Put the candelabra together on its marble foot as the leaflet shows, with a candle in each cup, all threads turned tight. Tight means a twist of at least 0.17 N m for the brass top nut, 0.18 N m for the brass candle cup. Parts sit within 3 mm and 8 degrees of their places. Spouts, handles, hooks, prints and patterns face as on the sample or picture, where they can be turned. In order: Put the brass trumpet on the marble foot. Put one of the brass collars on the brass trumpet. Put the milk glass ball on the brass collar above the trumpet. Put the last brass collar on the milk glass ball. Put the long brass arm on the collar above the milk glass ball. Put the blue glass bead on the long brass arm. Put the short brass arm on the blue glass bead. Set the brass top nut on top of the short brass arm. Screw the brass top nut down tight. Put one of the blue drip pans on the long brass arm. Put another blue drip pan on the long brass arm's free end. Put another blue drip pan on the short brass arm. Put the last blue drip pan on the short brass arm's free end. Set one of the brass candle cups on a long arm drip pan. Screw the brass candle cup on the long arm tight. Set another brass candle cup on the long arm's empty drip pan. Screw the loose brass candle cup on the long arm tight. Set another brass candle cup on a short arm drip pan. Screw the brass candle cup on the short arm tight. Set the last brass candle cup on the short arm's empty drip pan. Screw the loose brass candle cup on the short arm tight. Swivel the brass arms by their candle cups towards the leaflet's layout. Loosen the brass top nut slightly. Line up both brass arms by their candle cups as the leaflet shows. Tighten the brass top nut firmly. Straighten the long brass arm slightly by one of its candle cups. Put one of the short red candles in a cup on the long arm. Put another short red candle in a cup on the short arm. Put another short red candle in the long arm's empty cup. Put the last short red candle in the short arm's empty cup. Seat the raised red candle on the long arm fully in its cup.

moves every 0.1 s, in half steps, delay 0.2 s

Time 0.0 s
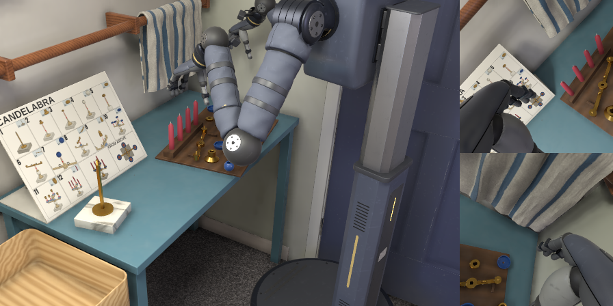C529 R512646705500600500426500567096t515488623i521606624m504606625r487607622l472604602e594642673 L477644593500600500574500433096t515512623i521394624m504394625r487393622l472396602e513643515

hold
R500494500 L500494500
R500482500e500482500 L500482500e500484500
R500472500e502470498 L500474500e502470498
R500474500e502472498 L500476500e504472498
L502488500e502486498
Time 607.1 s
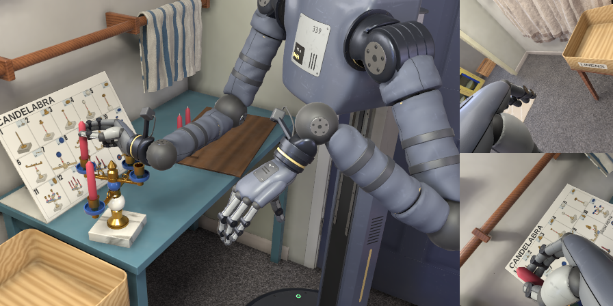C529 R415642528400503492492499600012t517533624i524560625m508560625r490543556l478542551e505646572 L516639433500600500591500541096t515512623i521395624m504393625r487393622l472396602e605632429

R498514500
hold
R498516500
R498520500
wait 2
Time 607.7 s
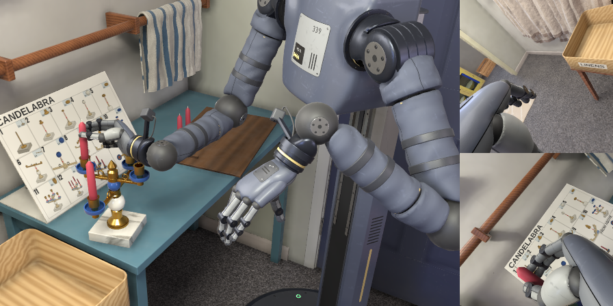C529 R415643528400503492492499600012t517533624i524560625m508560625r490543556l478542551e505646572 L516639433500600500591500541096t515512623i521395624m504393625r487393622l472396602e605632429

R498512500t497516495i499492498m498491496
R498506500t499505499i499497500m499497499
R498504500t500499500i500501500m500501500
R498502500t500498500i500502500m501502500
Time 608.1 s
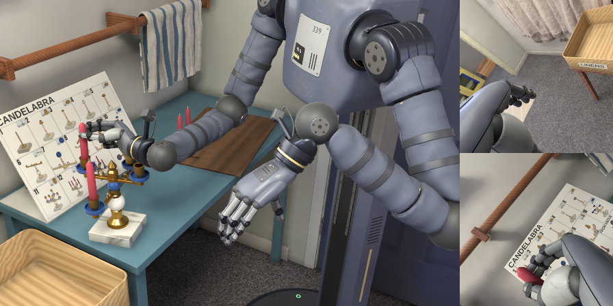C529 R415643528400503492492499600012t517532624i524560625m507560625r490543556l478542551e505646572 L516639433500600500591500541096t515512623i521395624m504393625r487393622l472396602e605632429

Rt500497499i500503499m501503499
R502498500t500496500i500504500m500504500
R512498501t499492500i500509500m499509500r500500503l501498502
R522498504t498494500r500499504l500499503e507504509
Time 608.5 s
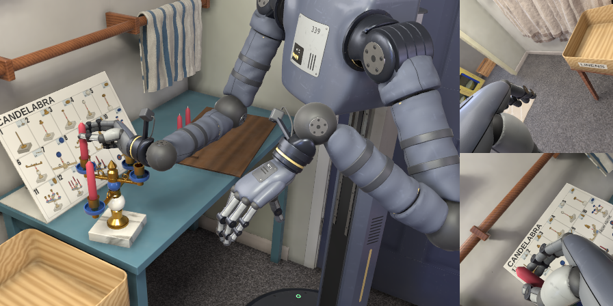C529 R414643528400505492492499600018t518529624i524563625m508563625r490543556l478542551e505646572 L516639433500600500591500541096t515512623i521395624m504393625r487393622l472396602e605632429

R532500504500502500500t498496500r500498507l501498506e511506513
R539502509m499502500r500499504l500499504
R544512528500502500500r500500504
R546522552500504500500r500500502l500500502
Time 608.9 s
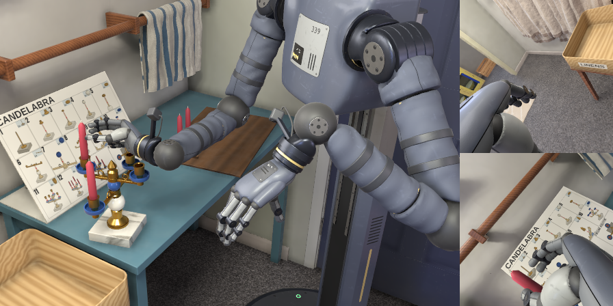C529 R419643528400505493493499600033t516523624i524571625m507571625r490541560l478540554e507647573 L516639433500600500591500541096t515512623i521395624m504393625r487393622l472396602e605632429

R550532578500506500500r500500502
R553540596500508502500r500500502e546508580
R552544602500510502500l501500501e554504578
R550546604500510500500r500499501l501500501e571500568
